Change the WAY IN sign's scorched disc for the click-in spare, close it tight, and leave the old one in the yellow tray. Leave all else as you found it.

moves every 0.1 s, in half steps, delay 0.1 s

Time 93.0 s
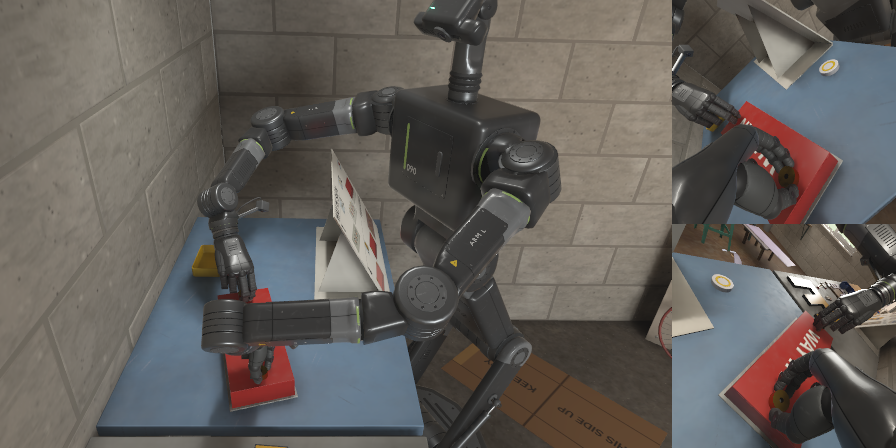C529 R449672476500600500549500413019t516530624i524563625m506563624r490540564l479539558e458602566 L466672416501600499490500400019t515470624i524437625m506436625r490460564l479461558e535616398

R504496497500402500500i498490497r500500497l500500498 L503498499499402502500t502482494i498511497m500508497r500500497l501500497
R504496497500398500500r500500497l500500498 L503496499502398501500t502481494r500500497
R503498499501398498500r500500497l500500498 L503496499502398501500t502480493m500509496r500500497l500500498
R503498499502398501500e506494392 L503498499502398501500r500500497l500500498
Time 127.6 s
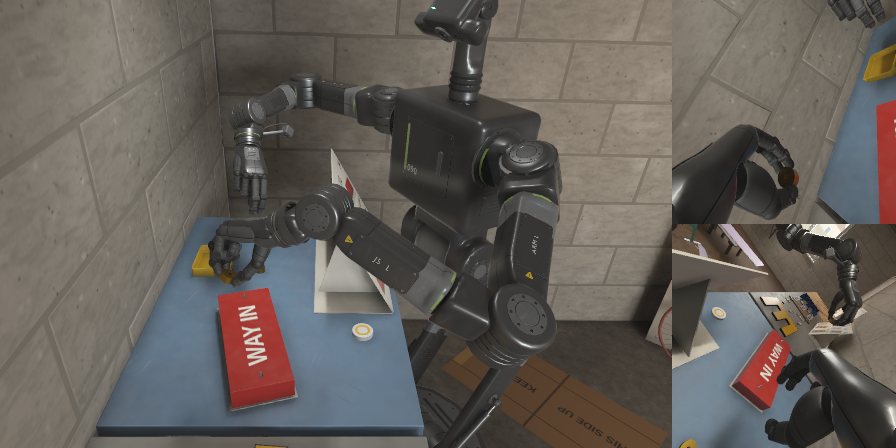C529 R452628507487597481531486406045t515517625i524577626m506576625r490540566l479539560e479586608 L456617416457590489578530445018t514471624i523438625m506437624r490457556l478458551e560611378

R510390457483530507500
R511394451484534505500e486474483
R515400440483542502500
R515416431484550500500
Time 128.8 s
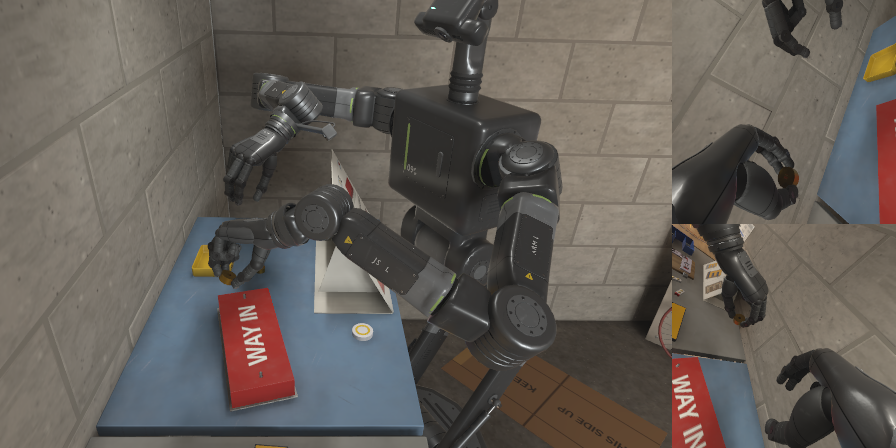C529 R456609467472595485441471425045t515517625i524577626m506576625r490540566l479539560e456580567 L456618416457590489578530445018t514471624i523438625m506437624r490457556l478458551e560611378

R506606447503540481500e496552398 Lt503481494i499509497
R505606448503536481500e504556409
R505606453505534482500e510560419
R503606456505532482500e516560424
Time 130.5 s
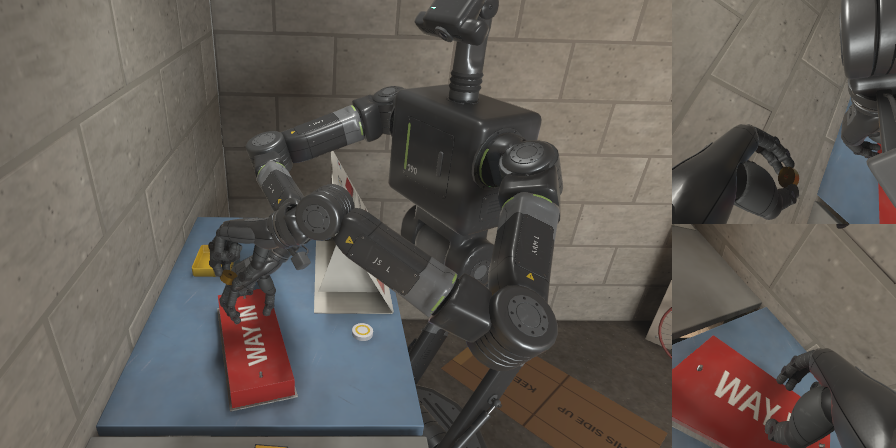C529 R459660443500600501404500472045t515517625i524577626m506576625r490540566l479539560e461607527 L456617416457590489578530445018t515471624i524438625m506437624r490457556l478458551e561610378

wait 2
Ri500501500
Rt500490501i500513499m500507500r500500503
Rt500471498i499528495m500524498r499504520l501498509
Rt500457489i498544486m499541491r495536546l498514536
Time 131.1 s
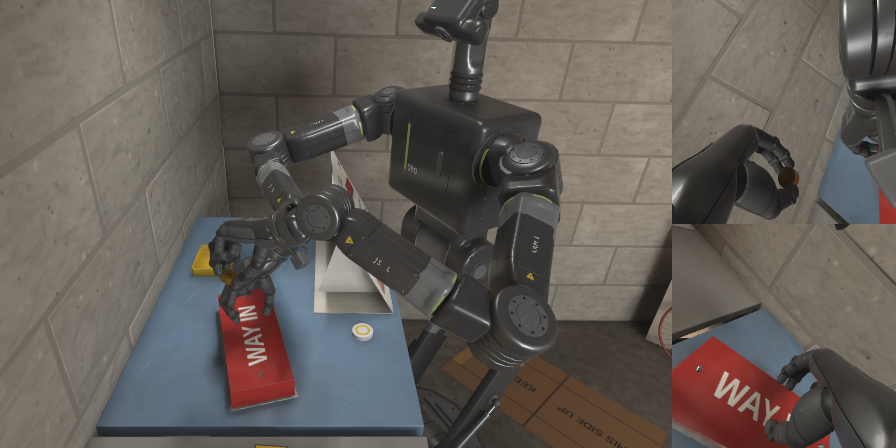C529 R458660443500600501404500472049t515515625i524580626m506578625r490540567l479539560e461606527 L456617416457590489578530445018t515471624i524438625m506437624r490457556l478458551e561610378

Rt501459482i497540482m498539487r494577539l493553543
Rt500476486i498525486m498530485r497579518l490582516
Rt499488490r501551495l490570489
Rt500496495m499508495r503517493l498532482
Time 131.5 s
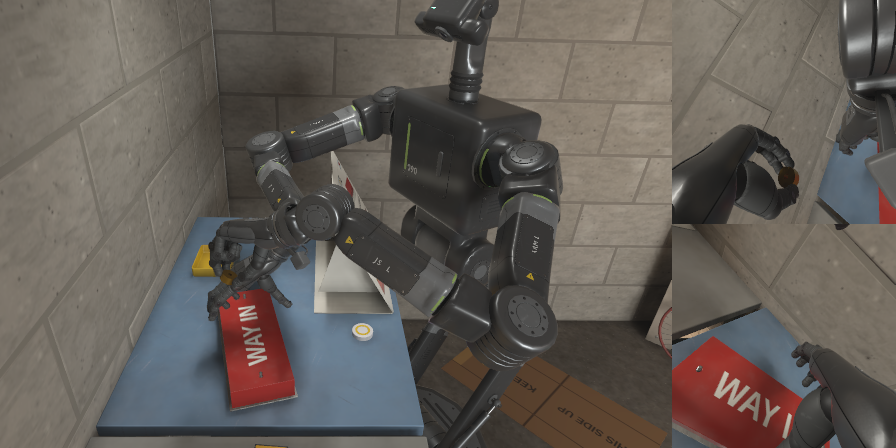C529 R458660443500600501404500472096t515467611i521627609m505623613r485607615l472588606e461606527 L456617416457590489578530445018t515471624i524438625m506437624r490457556l478458551e561610378

Rt500498497r502511494l501509491
R501508503t500503503i500496504m500496504r501501502l503499501
R501530503t500504504i500495504
R501554503t500504504i500495505m500494505
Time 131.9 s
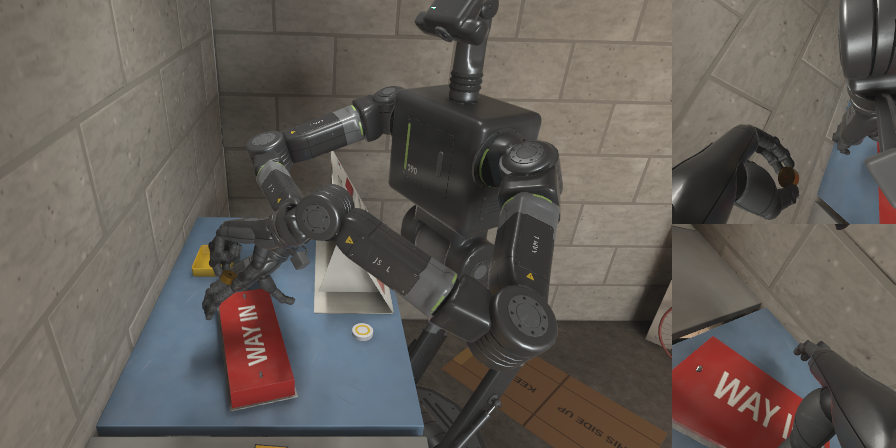C529 R458660443500600501404500472096t515465607i521629608m504630609r487628607l470622587e461607527 L456617416457590489578530445018t515471624i524438625m506437624r490457556l478458551e561610378

R501570503t500503502i500499500m500499500
R501568503t500505503i500497502m500498501e512532500
R503560504t500502502i500498501m500499501e511528501
R501542503t500502501i500497502m500498501e507518499
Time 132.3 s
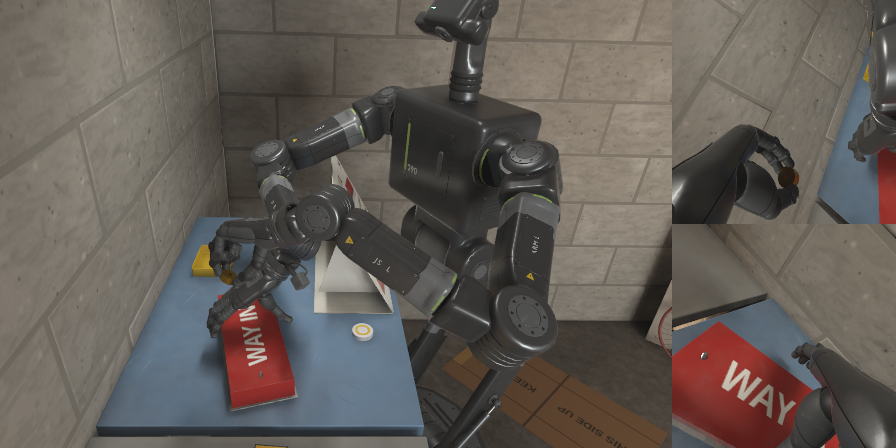C529 R458673443500600501404500472096t515470612i521624611m504625613r488624611l471619590e463613527 L456617416457590489578530445018t515471624i524438625m506437624r490457556l478458551e561610378

R501522503t500508504i500494503m500496501
Rt500499500i500501500m500501500
Rt500502502i500500501m500499501r500497502l501498502
R501498503i500501499r500495504l501496504
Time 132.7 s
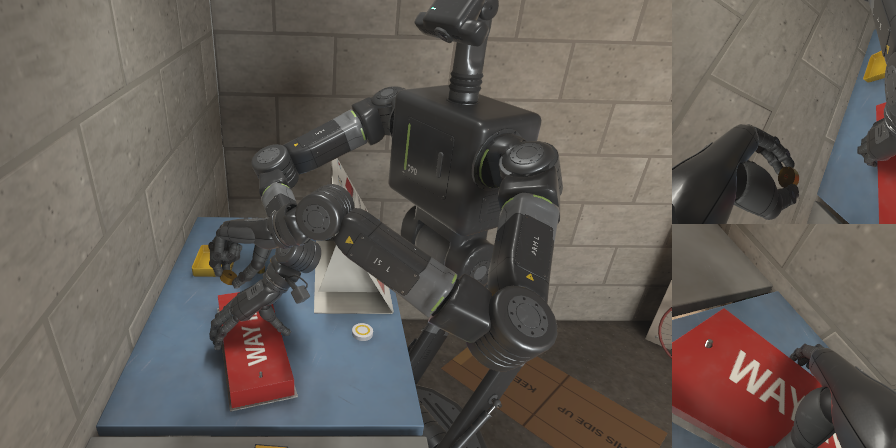C529 R458679443500600501404500472096t515474614i521620614m504622614r488624611l471619590e464615526 L457617416457590489578530445018t515471624i524438625m506437624r490457556l478458551e560611378

Rt500498499i500499501m500499501r500498501l500499501
Rt500502502i500494505m500494505r500494504l500496504
Rt500509505i500490507m500489508r500490506l500491507
R501498503498500499500t500511506i500487508m500488508r500488508l500489509
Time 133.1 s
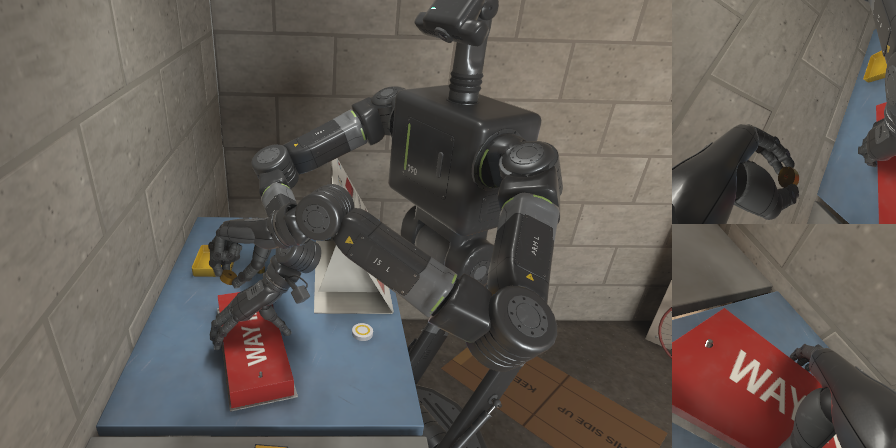C529 R458679443500600501404500472096t515473615i521620615m504621616r488620613l472616593e464615526 L456617416457590489578530445018t515471624i524438625m506437624r490457556l478458551e560611378

Rm500488506r500489506l500490507
Rt500503501i500496502m500501499r500499500l500498501
R504502502500500500500t501511503i499493502m500501498r500498500
Rt501520506i499489503m500499498l500503498 Lt500481494m500509497
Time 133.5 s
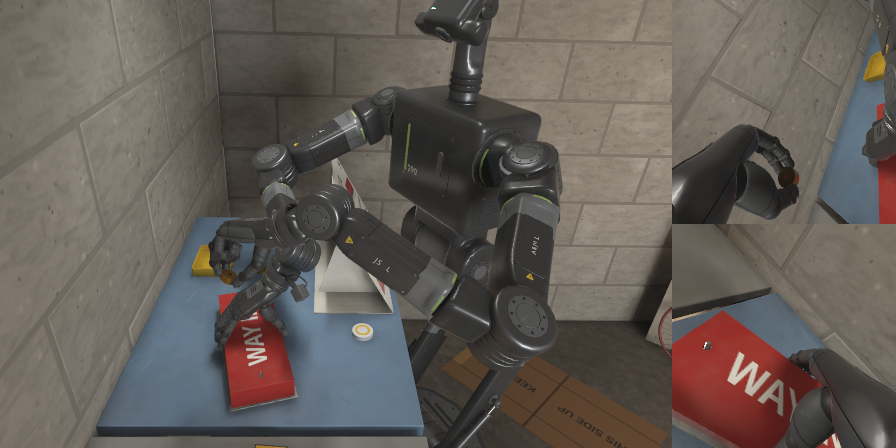C529 R458678443500600500404500472096t515477618i521614620m504611623r488611620l472604602e464615527 L456617416457590489578530445018t515471624i524438625m506437624r490457556l478458551e560611378

Rm500496500
Rt500517505i500483506m500490503r500496501l500498502
Rt500519504
Rm500491503
